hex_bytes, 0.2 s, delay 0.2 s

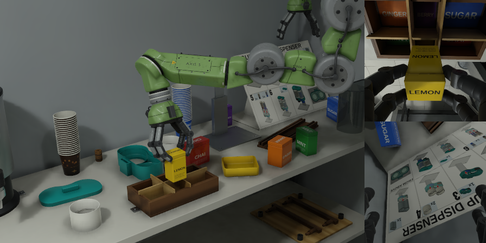R 446 395 1989, 0 100 0, -99 0 -13, 126, tips 18 -74 147, 18 74 147, -18 74 147, -18 -74 147. L -44 573 1270, 21 94 -28, 82 -1 57, 41, tips 19 27 146, 18 -29 146, -18 -28 146, -18 28 146. Base. Camera 718, -1 35 94, 100 4 0

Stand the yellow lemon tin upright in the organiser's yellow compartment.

80080080080080080000080080080080080080080080080080080080081D80082E800800800CC2800800800800800800800800800800800800800800800
